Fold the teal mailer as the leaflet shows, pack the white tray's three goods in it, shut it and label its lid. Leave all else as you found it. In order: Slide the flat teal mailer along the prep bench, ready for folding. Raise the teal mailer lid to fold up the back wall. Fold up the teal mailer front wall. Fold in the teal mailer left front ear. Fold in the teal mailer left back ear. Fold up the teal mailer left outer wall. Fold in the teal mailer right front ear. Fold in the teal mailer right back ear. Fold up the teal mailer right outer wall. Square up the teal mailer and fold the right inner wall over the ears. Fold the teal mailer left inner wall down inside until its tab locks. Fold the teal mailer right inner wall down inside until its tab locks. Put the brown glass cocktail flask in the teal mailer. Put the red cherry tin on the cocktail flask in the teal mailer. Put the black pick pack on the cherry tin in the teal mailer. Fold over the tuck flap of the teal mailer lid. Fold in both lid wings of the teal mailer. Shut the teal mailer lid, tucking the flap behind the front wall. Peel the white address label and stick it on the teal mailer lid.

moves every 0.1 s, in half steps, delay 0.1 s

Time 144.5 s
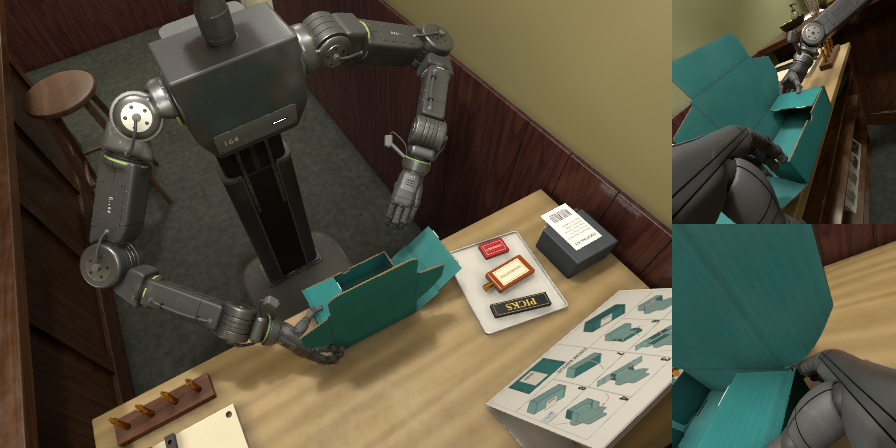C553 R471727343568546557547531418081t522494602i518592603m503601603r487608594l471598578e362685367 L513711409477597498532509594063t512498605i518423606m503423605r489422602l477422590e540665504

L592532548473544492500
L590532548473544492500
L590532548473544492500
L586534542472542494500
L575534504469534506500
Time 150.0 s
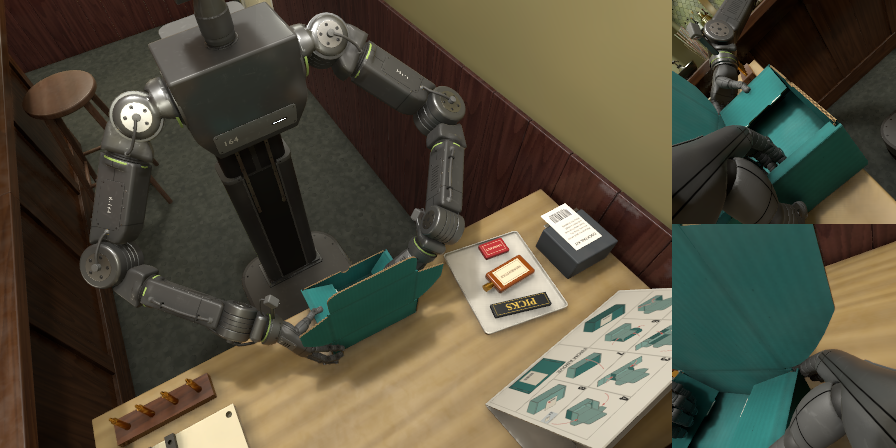C553 R471727344568546556547531417081t515497604i519592603m503601603r487608594l471598578e362685367 L511732373499600500589501546037t513480604i518430606m503430605r489430602l477433592e540676454

Lm500505500r500501500l500503500
R499500502500500500500 Lt500498500i500504500
Lm500504500r500501500
Li500504500l500501500
R497502501 Lt500498500m500504500r500501500l500502500
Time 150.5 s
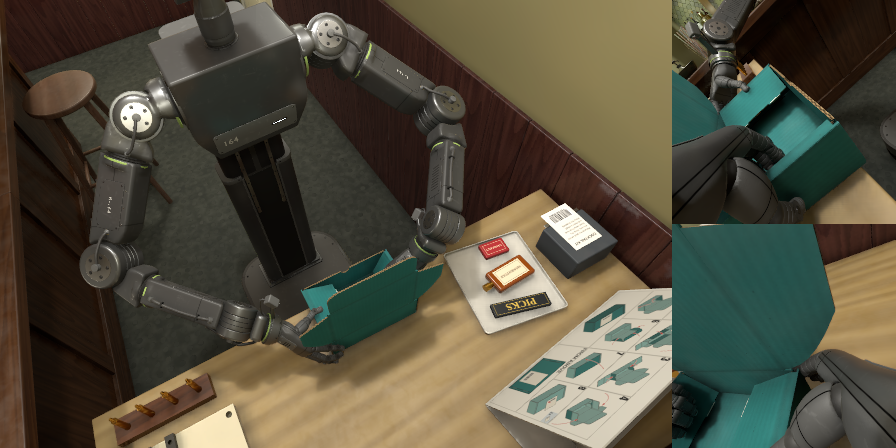C553 R471726344568546557546533418081t513497604i518592603m503601603r487608594l471598578e362685367 L511732373499600500589501546030t513476603i518434605m503433605r489431602l477437592e541676454

Li500504500
Lt500498500m500504500r500501500
Lt500497499i500504500m500504499l500501500
Lt500495499i499505500m500505499r500501500l500502500
L497498501t500494499m500505499r500501500
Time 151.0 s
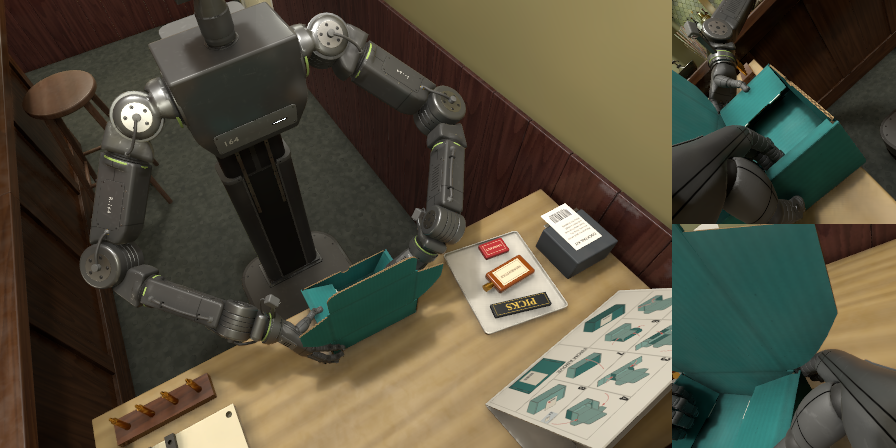C553 R471726344569546557546533418081t511497604i518592603m503601603r487608594l471598578e362685367 L511732373499600500589501546027t513475603i518436605m503435606r489432602l477438592e541676454

L497496501t500493498i500506499r500502500
L497494501t501491498i500506499m500505499l500502500
Lt501490497i500506499r500502500
Lt501489497i500506499m500504499r500502500
Lt501488496i500506499m500504499r500502500l500502500
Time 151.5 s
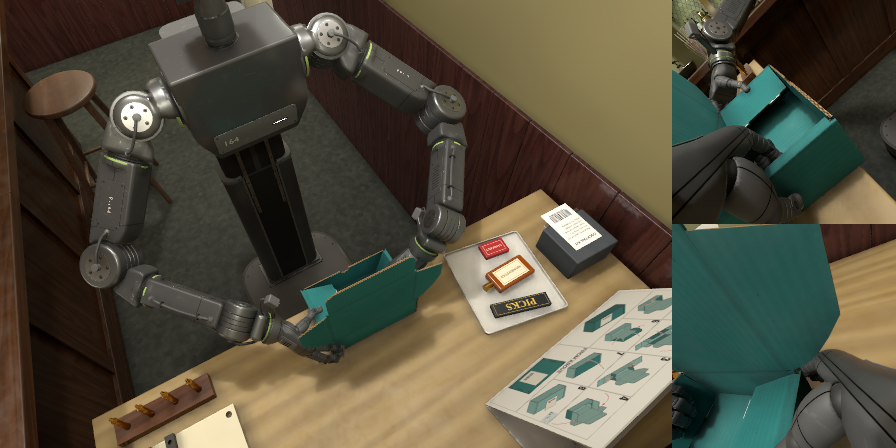C553 R471726344569546557546533418081t511497604i518592603m503601603r487608594l471598578e362685367 L511732374499600500589501546020t513472603i518440605m503440605r490434602l477441592e541676454

Lt501488496i500506499m500504499r500502500
Lt501487495i500507498m500504499r500503500
Lt501486495m500504499l500501500
Lt501485494i500508498m500504499r500503500
Lt501484494m500504499r500503499
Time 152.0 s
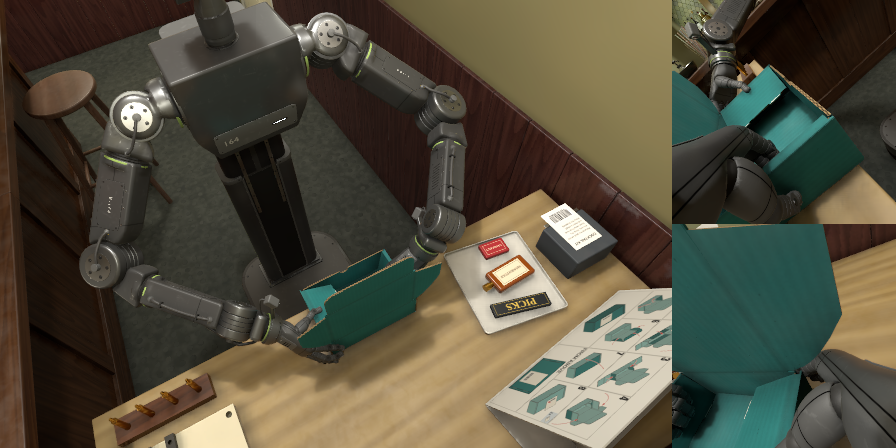C553 R471726344569546557546533418081t510497604i518592603m503601603r487608594l471598578e362685367 L511732374499600500589501546015t514470603i518443605m503442604r490437602l477443592e541676454

Lt501483493i499508498m500505499r500503499l500501500
Lt501482493i499509498r500503500
Lt502480492i499510498m500505499r500502500l500502500
Lt502479491i500510497m501506499r500502500
Lt502478490i500511496r500503500l500502499
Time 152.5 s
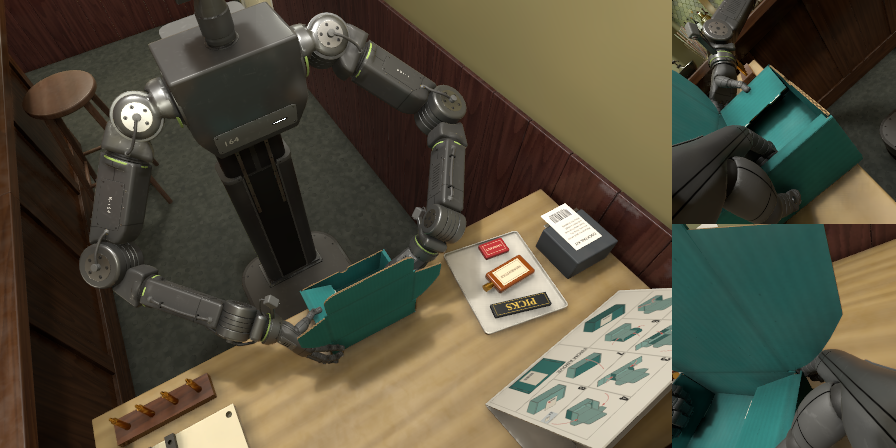C553 R471726343569546557546533418081t510497604i518592603m503601603r487608594l471598578e362685367 L511732374499600500589501546011t513468603i517445605m503444605r490441602l476444592e541676454

Lt502478489i500512496m500507498l501502500
Lt502477488m500506498r500503500
Rt486509498 L495496497i499511497m500505498r500503499l500502500
Rt485507498 L496494498t502477488i499512496m500506498r500503499
Rt484506498 Lt502476487i499513496r500503500l500503499
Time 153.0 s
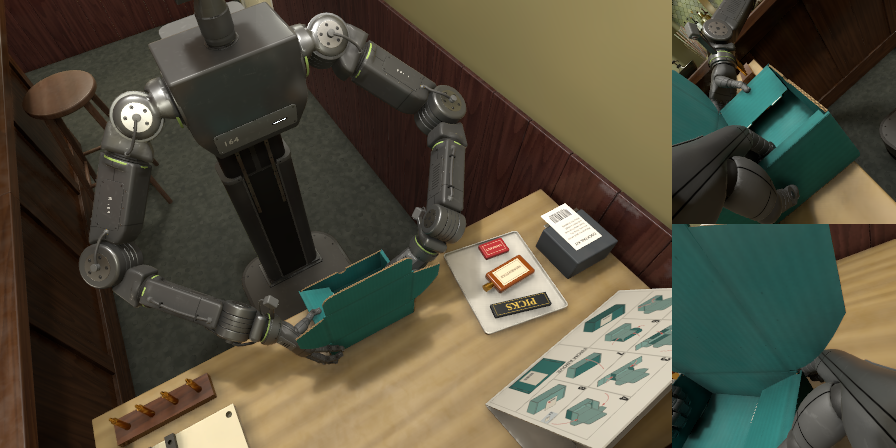C553 R471726343569546557546533418081t508498604i518592603m503601603r487608594l471598578e362685367 L511732374499600500589500546004t514465602i518448604m503447604r490445601l477446592e541676454

Rt483505498 L496494498t503474486i499514495m500507498r500502500
Lt503473484
Rt483505497 Lt503472483i500515494m501508497r500503499
Lt503471483
Lt504470482i500516493
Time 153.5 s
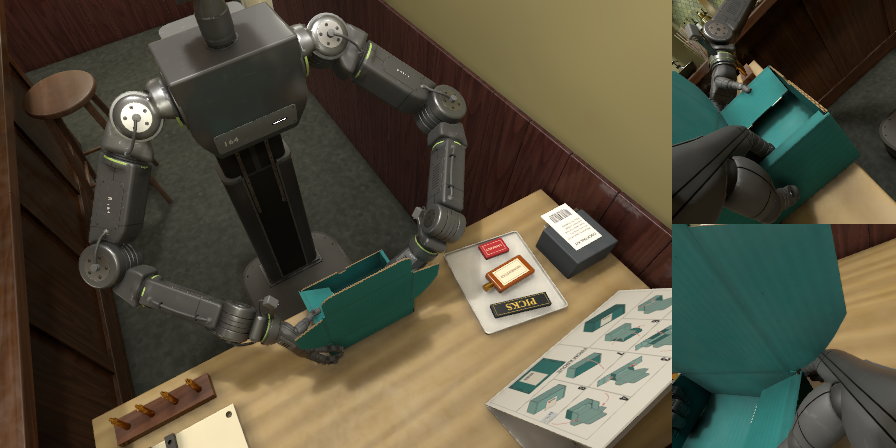C553 R471726343569545556546533418081t507496604i518592603m503601603r487608594l471598578e362685367 L511731374499600500589500546004t513465602i518449604m504448605r489447601l477447592e541675454

Lt504470481m500508497
Lt504469480i498517493m500509497r501503499
Lt504468479i499518492m500509496r501504499l501502500
hold
Lt504467477m500510496
Lt504466476r500504499l500503499
L497500501t503465474i494518491
L497508501t504464474i493519491
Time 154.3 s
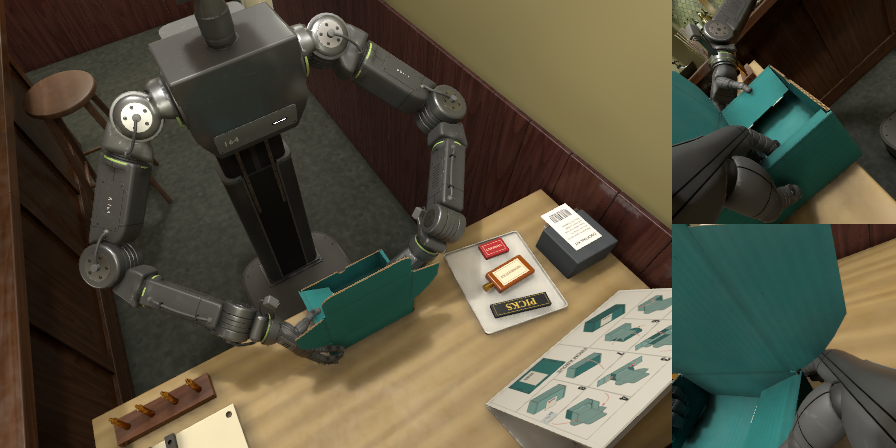C553 R471726343569545557546533418081t507496604i518592603m503601603r487608594l471598578e362685367 L511731373499600500589500546003t515465603i523450604m504449605r490448601l478448592e541675454

L497516501t504463473r500504499
hold
L496510498
Li493520490r500505498l501502500
hold
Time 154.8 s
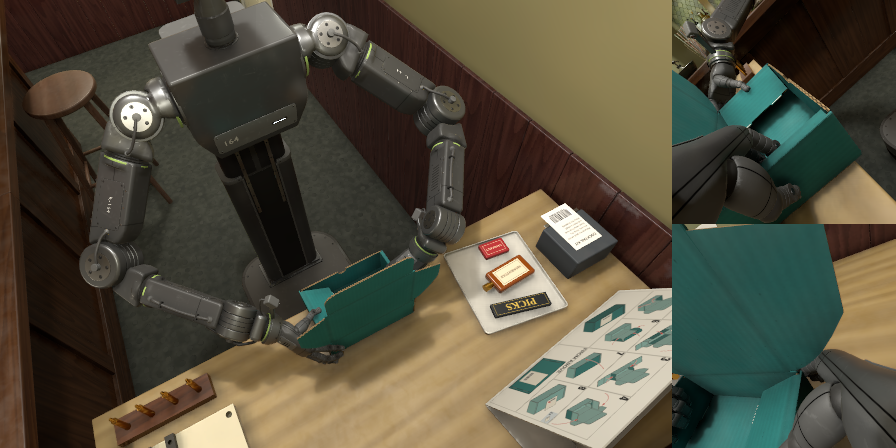C553 R471726343569546556546533417081t507497604i518592603m503601603r487608594l471598578e362685367 L511733373499600500589501546003t515465603i523450604m503449605r490449601l478449591e540676454

L498506499
hold
Lt502472483i496515494m500507497r501503499l501501500
Lt500491496i499504498m500502499r500501500l500501500
Lt500501500i501500500m500499500r500499500l500499500
Lt500501500i502499500m500499500r500499500l500498500
